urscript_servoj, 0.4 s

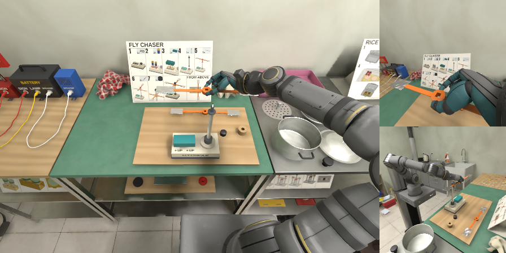R joints 77 43 88 107 10 28 1, 521 102 288, -5 80 -60, 100 6 0, 17, tips 13 18 104, 13 57 105, 5 38 53. Torso joints 550. Base. Head 1 50. Camera 16 159 698, 64 1 -77, 1 -100 0
servoj([1.3371, 0.7422, 1.5357, 1.8744, 0.1808, 0.4939, 0.0204])
rq_move(203)
set_thumb([0.013, 0.018, 0.104])
set_index([0.013, 0.057, 0.105])
set_middle([0.005, 0.038, 0.053])
set_torso([0.550])
set_base([0.000, 0.000, 0.0000])
set_head([0.0104, 0.8802])

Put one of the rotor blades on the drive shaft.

servoj([1.6356, 0.7423, 1.7503, 2.0418, 0.2085, 0.5368, 0.0038])
rq_move(251)
set_thumb([0.014, 0.032, 0.101])
set_index([0.015, 0.045, 0.102])
set_head([0.0091, 0.8798])
